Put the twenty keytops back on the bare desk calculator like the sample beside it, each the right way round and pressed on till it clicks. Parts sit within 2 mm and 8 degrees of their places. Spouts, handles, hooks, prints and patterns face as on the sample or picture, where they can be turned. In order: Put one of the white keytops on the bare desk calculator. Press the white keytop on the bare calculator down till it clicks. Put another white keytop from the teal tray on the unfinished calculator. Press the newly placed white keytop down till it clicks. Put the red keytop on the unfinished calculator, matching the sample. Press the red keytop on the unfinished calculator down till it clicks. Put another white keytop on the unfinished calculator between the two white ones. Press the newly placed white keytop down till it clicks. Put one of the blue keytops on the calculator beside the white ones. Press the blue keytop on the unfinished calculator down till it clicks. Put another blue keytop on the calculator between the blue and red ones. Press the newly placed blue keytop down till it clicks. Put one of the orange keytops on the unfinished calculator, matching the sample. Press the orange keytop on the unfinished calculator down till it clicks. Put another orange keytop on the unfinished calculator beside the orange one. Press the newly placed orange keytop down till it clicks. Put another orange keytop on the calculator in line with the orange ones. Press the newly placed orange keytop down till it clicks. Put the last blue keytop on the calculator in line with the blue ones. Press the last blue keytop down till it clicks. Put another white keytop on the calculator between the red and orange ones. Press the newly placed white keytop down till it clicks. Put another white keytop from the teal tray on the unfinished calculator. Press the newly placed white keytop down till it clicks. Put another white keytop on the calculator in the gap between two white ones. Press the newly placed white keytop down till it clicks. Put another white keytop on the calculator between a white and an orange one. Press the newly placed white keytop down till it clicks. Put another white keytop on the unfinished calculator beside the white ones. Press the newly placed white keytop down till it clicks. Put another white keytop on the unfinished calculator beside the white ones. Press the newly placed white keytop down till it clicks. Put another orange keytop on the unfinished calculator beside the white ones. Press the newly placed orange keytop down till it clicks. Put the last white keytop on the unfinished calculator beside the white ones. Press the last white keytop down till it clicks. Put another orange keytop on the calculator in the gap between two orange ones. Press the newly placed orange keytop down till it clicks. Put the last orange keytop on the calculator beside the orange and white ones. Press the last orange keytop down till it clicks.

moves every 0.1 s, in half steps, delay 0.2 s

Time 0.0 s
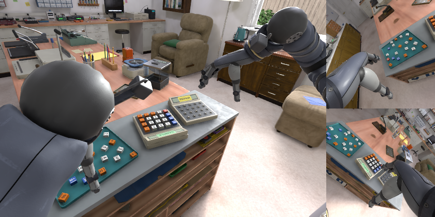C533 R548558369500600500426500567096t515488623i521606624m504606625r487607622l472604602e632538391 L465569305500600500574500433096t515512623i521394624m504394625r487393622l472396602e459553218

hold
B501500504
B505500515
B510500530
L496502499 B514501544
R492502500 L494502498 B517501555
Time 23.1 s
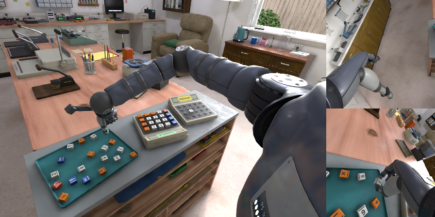C533 R449619394500600500471500596006t515532624i516563625m506544569r490540561l479540556e528543402 L436559245500600500598500480096t515512623i521394624m504394625r487393622l472396602e476543167

R574484546500464500500m500500497r500501497l500501498
R574494546500462500500
R572500545500462500500m500500497l500501498
R571500547498464499500
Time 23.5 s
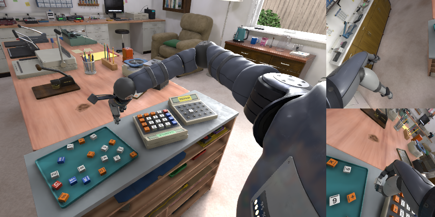C533 R464614404500600501443500582006t515532624i516563625m507544565r490541558l479541553e552543409 L437559245500600500598500480096t515512623i521394624m504394625r487393622l472396602e476543167

R571500547498464499500m500501498r499501499l500501498
R573500548500464500500e610516488
R574500546500462500500e607520479
R571500547500462500500t502513496r500502499e593520476
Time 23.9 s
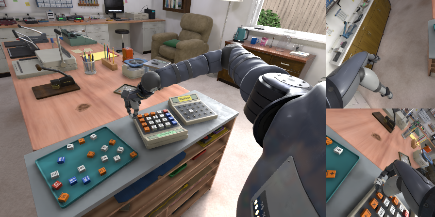C533 R478614413500600500425500566006t515532624i515563625m507544563r490541557l478542551e577545409 L437559245500600500598500480096t515512623i521394624m504394625r487393622l472396602e475543167

R571500547500462500500
R574502546500462500500
R573500548500464500500
R573500548501464498500
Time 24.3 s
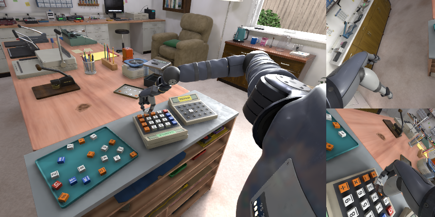C533 R494614423500600500410500543006t515532624i515563625m507545563r490543556l478542551e596548403 L437559245500600500598500480096t515512623i521394624m504394625r487393622l472396602e475543167

R571500547501462498500e540512479
R571500547500462500500e531520482
R571500547500462500500e521524486
R572500545500460500500
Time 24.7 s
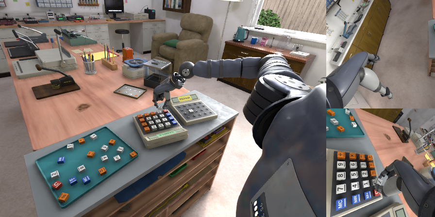C533 R510614433500600500401500517006t515532624i515563625m507545563r490543556l478542551e605550398 L437559245500600500598500480096t515512623i521394624m504394625r487393622l472396602e475544167

R572500545500460500500
R572500545500462500500
R571500547501462498500
R568500544501464498500
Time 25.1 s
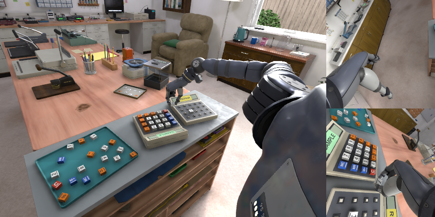C533 R525614443500600500401500489006t515532624i515563625m507545563r490543556l478542551e606554397 L437559245500600500598500480096t515512623i521394624m504394625r487393622l472396602e475543167

R551500532500468500500
R531500520500474500500
R514498510
R503498503501496498500
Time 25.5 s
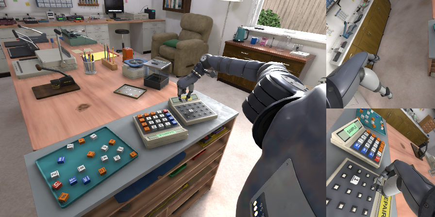C533 R538614451499600500407499464006t515532624i515563625m507545563r490543556l478542550e602554399 L437559245500600500598500480096t515512623i521394624m504394625r487393622l472396602e475543167

hold
hold
R500514500
R502526501
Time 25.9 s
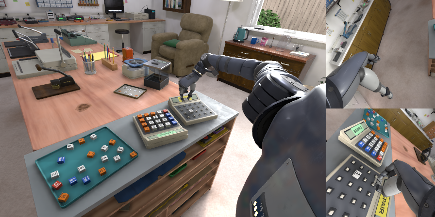C533 R539614452500600500408500461006t515532624i515563625m507545563r490543556l478542551e601554400 L437559245500600500598500480096t515512623i521394624m504394625r487393622l472396602e475543167

R501528503
R499524502
R500518500
R501514498t501510497i502490497
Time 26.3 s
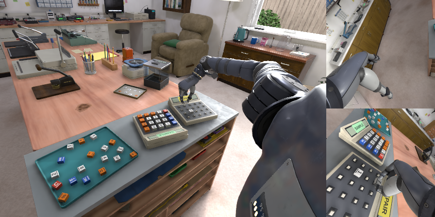C533 R539619452500600500408500461006t515532624i515563625m507545563r490543556l478542550e600555400 L437559245500600500598500480096t515512623i521394624m504394625r487393622l472396602e475543167

R500510500t500503499i500497499
R500506500t500499500i500501500
Rt500498500i500502500
R500498500t500497500i500503500
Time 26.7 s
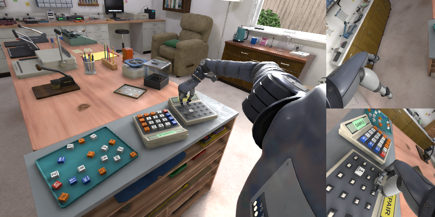C533 R539621452500600500408500461008t515532624i515563625m507545563r490543556l478542551e599555401 L437559245500600500598500480096t515512623i521394624m504394625r487393622l472396602e475543167

R500490500
R498480499
R490478497498500506500t500498500m500499505r500498503l500498504
R481480494496500511500t500495500i500504500m500499506r500496505l500499503
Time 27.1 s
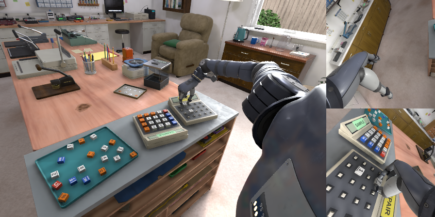C533 R539620452500600500408500461012t515529624i515566625m507545563r490543556l478542550e600555400 L437559245500600500598500480096t515512623i521394624m504394625r487393622l472396602e475543167

R474486490494500513500t500487500i500512500m500500506r500499505l501498506
R470492489494500513500m500500504r500499503l501499502
R476496490497500510500m500500505r500500502l501498503
R483500493498500506500r500500502l501499503
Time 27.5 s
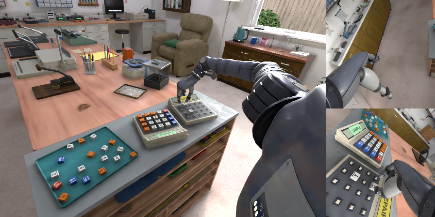C533 R535616451493600497408492461023t515521624i515574625m507544569r490541561l478540555e600556400 L437559245500600500598500480096t515512623i521394624m504394625r487393622l472396602e475543167

R493512496m500500503r500500502
R498522499r500500502
R500528500r500500502l500500501
R502536501r500500502
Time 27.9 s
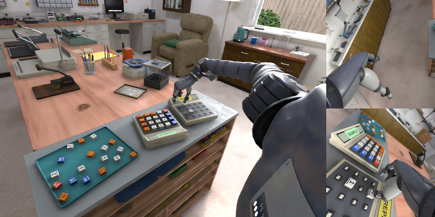C533 R531617450489599496409488461031t515515624i515578625m507544574r490541564l479538558e599556401 L437559245500600500598500480096t515512623i521394624m504394625r487393622l472396602e475543167

R504540501r500500502l500501501e496516501
R503538503
R505526504t500502501
R506510502497500501500t500504501i500496500
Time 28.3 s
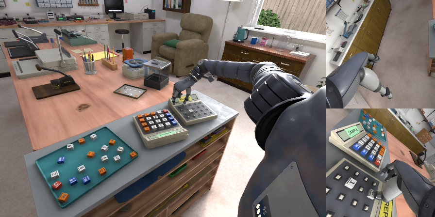C533 R531618449491600497408490461033t515514623i515578625m507544574r490540566l479539559e598556401 L437559244500600501598500480096t515512623i521394624m504394625r487393622l472396602e475543167

R502492501502500492500t500511501i500489500
R497480497507502483500t500511500
R487472488505504489500t500504500i500497500r500500499
R479480473501508496500t501508498i501492498m500500498r500500497l500500498
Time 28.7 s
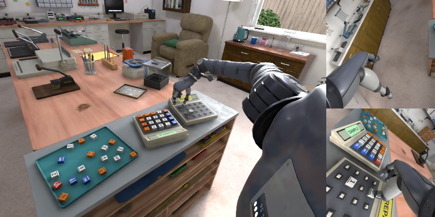C533 R531617450496600499408496461023t515520624i515572625m507544574r490540566l479539560e599555401 L437559245500600500598500480096t515512623i521394624m504394625r487393622l472396602e475543167

R460492454500512500500t500499500i500501500m500500501r500499500l500499500
R444500439500514500500t500503500i500495500m499500500r500499500l500500499
R434500427499514502500t499499501i499501501m499500502r500500502l500500501
R433498425499514502500t500502500i500498500m499500500r500501500
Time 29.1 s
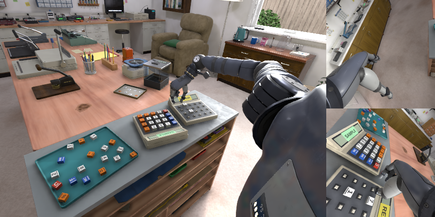C533 R523614441501600500405501469015t516526624i516567625m507544574r490540565l479539559e602554399 L437559245500600500598500480096t515512623i521394624m504394625r487393622l472396602e475543167

R433498425500514500500t501509498i501492498m500500498r500501498l500500499
R435500426500514500500t500500501i500501500m501500500r500500501l500500501e492490506
R435500426499514502500t499498501m500500501r500500501e482494509
R434500427499516502500i499505501e475488513
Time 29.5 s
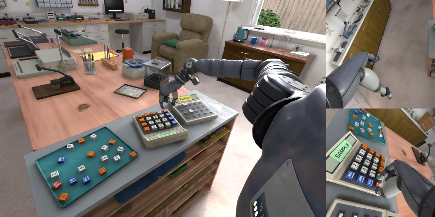C533 R508614424501600501402501479007t516531623i516562624m506544573r490540565l478539559e602551400 L437559245500600500598500480096t515512623i521394624m504394625r487393622l472396602e475543167

R433500427500516500500e467484517
R435502426500514500500e456486520
R433500425499514502500e450488520
R434500427499516502500
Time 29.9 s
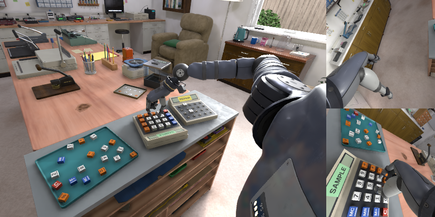C533 R496614410501600501401501489014t515526625i515567625m506544574r490540566l478539560e594548404 L437559245500600500598500480096t515512623i521394624m504394625r487393622l472396602e475543167

R434498427500516500500
R435500426498516499500
R433500425498516499500
R434500427500516500500
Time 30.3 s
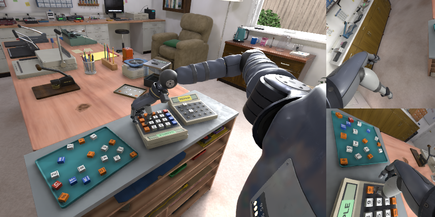C533 R481614394500600501400500499014t515526625i515567625m506544574r490540566l478539560e580546408 L437559245500600500598500480096t515512623i521394624m504394625r487393622l472396602e475543167

R433500427499516502500
R433500427499516502500
R434500427500514500500e392488490
R434498427500514500500e388486482
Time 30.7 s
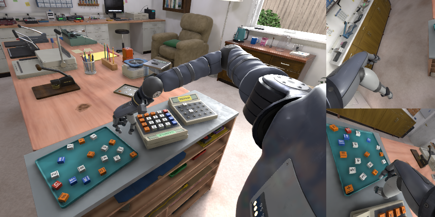C533 R467614378500600500401500511014t515526625i515567625m506544574r490540566l478539560e558544410 L437559245500600500598500480096t515512623i521394624m504394625r487393622l472396602e475543167

R434498427500516500500e392490477
R435500426500516500500e391500466
R435500426499516502500e395502459
R433500427499514502500e400500452
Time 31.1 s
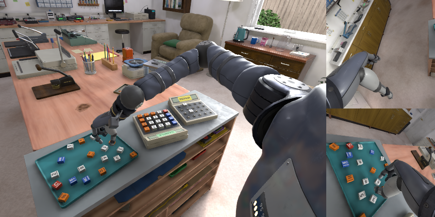C533 R453614363501600500402501522014t515526625i515567625m506544574r490540566l478539560e534542405 L437559245500600500598500480096t515512623i521394624m504394625r487393622l472396602e475543167

R433502427500514500500e402502445
R435506426500514500500e406508438
R435510426500514500500e412512433
R438514431500514500500e423514430
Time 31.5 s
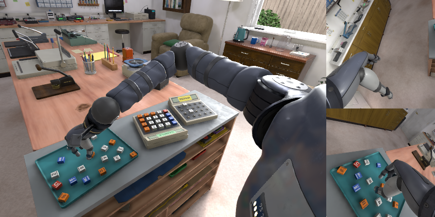C533 R438615347500600500405501532014t515526625i515567625m506544574r490540566l478539560e513543393 L437559245500600500598500480096t515512623i521394624m504394625r487393622l472396602e475543167

R454518446502512501500e441514440
R472514468501510503500
R488508486499506502500
hold
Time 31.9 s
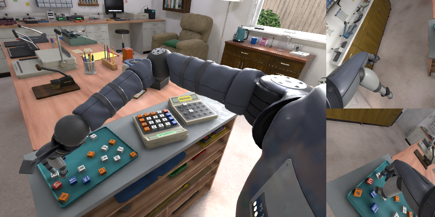C533 R426618333501600501409500541014t515526625i515567625m506544574r490540566l478539560e500545380 L436559245500600500598500480096t515512623i521394624m504394625r487393622l472396602e475543167

hold
hold
R500512500
R499526502
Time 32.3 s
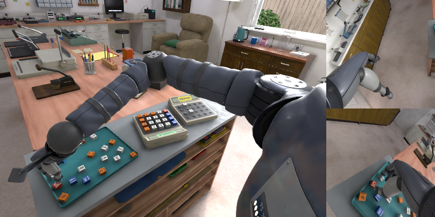C533 R425619332500600500410500543014t515526625i515567625m506544574r490540566l478539560e500546380 L437559245500600500598500480096t515512623i521394624m504394625r487393622l472396602e475543167

R501536503
R502536501
R501530498
R500520500t500506500i499497500
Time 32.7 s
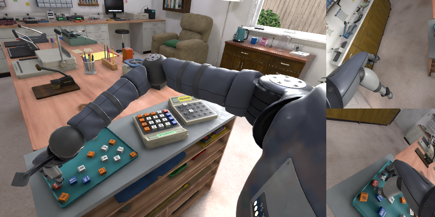C533 R425625333500600500410500543014t515526625i515567625m506544574r490540566l478539560e499550379 L437559245500600500598500480096t515512623i521394624m504394625r487393622l472396602e475543167

R500510500i500496500
Rt500506500
Rt500506500i500496500
Rt501504499l501500499
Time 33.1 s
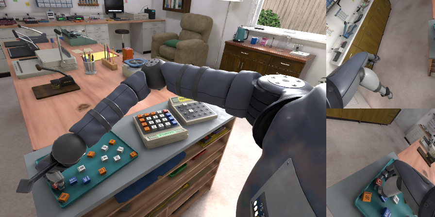C533 R425628333500600500410500543008t515531625i515564625m506544574r490540566l478539560e499552379 L437559245500600500598500480096t515512623i521394624m504394625r487393622l472396602e475543167

R500498500t501509497i501492498m500500498r500500498l501500498
R500494500t501514495i502487495m500500497r500500497l501500497
R500480500500504500500t501514495i502486495e498484499
R501466503500508500500t501515495i502485495m500500497r500500497l501500497e499478502
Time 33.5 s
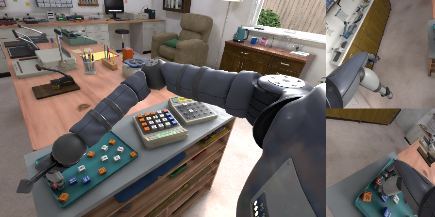C533 R425628332500600500410500543006t515532624i515564626m506544573r490540565l479539559e499551379 L437559245500600500598500480096t515512623i521394624m504394625r487393622l472396602e475543167

R507454511500510500500i502486496m500500497r500500497e504474508
R515450526500512500500m500500497l500500498
R528456551500512500500m500500497r500500497l500500498
R542470574500512500500
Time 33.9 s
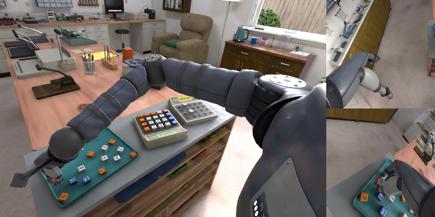C533 R426620334500600500412500548006t515533624i515563625m506544570r490540561l480539556e501546381 L437559245500600500598500480096t515512623i521394624m504394625r487393622l472396602e476543167

R550482582500512500500t502514496m500500497r500501497l500501498e558486558
R553494579500512500500e562486550
R556500576500512500500m500500497r500501498l500501498
R556500576501512498500
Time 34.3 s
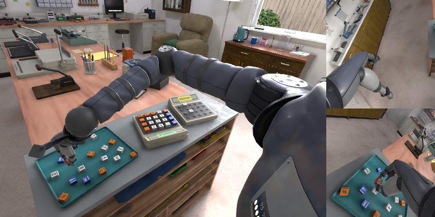C533 R437614351499600500418500557006t515533624i515563625m506544566r490541558l479540553e513543393 L437559245500600500598500480096t515512623i521394624m504394625r487393622l472396602e475543167

R559498575501514498500m500501497r499501498
R563500574500514500500
R566500571500512500500r499501499l500501499
R567500569500512500500e581498529
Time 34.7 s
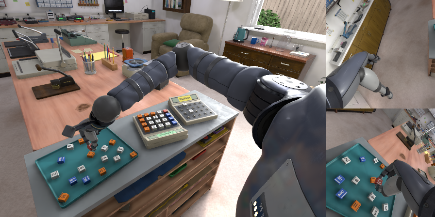C533 R448614366500600500423500564006t515533624i515563625m506545563r490542557l479541552e529543402 L437559245500600500598500480096t515512623i521394624m504394625r487393622l472396602e475543167

R570500566501512498500e583498528
R572500566501512498500e587502525
R576500565500512500500e592506520
R577500563500512500500e597506511
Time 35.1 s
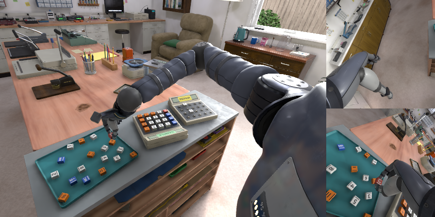C533 R463614380500600500429500571006t515533624i515563625m506545563r490542556l478541551e548543408 L437559245500600500598500480096t515512623i521394624m504394625r487393622l472396602e475543167

R580500560500512500500e599506505
R582500559500514500500
R585500558501514498500
R587500556501512498500
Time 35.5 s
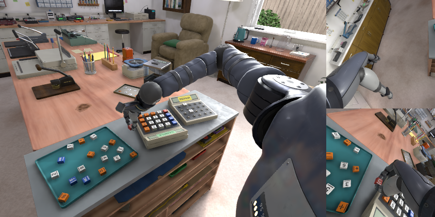C533 R480614394500600500436500577006t515533624i515563625m506545563r490542556l478541551e570545410 L437559245500600500598500480096t515512623i521394624m504394625r487393622l472396602e475543167

R590500555500512500500
R592500554500512500500e611512465
R595498550500512500500e605510457
R598500549501514498500e601506452
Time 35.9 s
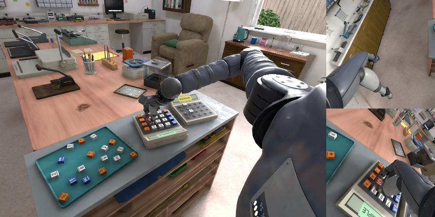C533 R499614406500600500444500583006t515533624i515563625m506545563r490542556l478541551e593546404 L437559245500600500598500480096t515512623i521394624m504394625r487393622l472396602e475543167

R600500548501514498500e597502444
R597500545500512500500e588502439
R581500537500510500500
R563500528500508500500
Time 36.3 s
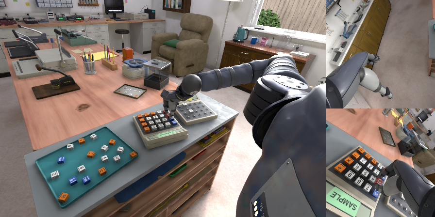C533 R521614417500600500452500588006t515533624i515563625m506545563r490542556l478541551e614547392 L437559245500600500598500480096t515512623i521394624m504394625r487393622l472396602e475543167

R554500523500506500500
R552500520501506498500
R547498519500506500500
R538500514500508500500
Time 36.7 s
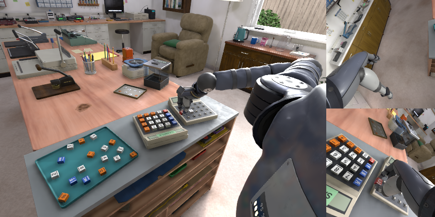C533 R536614423500600500458500591006t515533624i515563625m506545563r490542556l478541551e624545384 L437559245500600500598500480096t515512623i521394624m504394625r487393622l472396602e475543167

R521500506
R506500502
hold
R500500500
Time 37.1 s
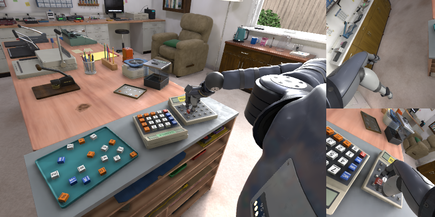C533 R541614425500600500461500592006t515533624i515563625m506545563r490542556l478541551e626544380 L437559245500600500598500480096t515512623i521394624m504394625r487393622l472396602e475543167

R500502500
R500512500
R499524497e499512502
R498528499e497516503
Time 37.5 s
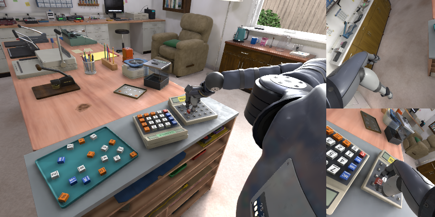C533 R541615425500600500461500592006t515533624i515563625m506545563r490542556l478541551e626545381 L437559245500600500598500480096t515512623i521394624m504394625r487393622l472396602e475543167

R500524500
R500518500t501514496i503485495r500501500
R500516500t500510497i502488496
R500510500t500504499i500496499
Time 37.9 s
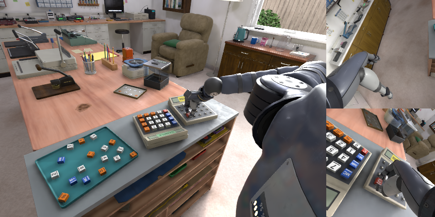C533 R541620425500600500461500592006t515533624i515563625m506545563r490542556l478541551e625547382 L437559245500600500598500480096t515512623i521394624m504394625r487393622l472396602e475543167

Rt500499500i499501500r500499500
Rt501498500i500503500
R501498498t501497500i500504500
R500490500
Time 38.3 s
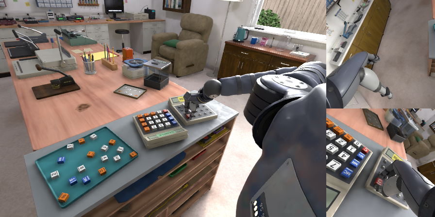C533 R541622425500600500461500592010t515531624i515565625m506545563r490542556l478541551e625547382 L437559245500600500598500480096t515512623i521394624m504394625r487393622l472396602e475543167

R499482502502500501500t500497500m500500501r500500501l500500501
R499478510505502504500t500497500m500499505r500500503l500499503
R498480520511502505500t500495500i500503500m500499506r500499504
R493484529513500506500t500488500i500511500m500500505r500499507l501498506
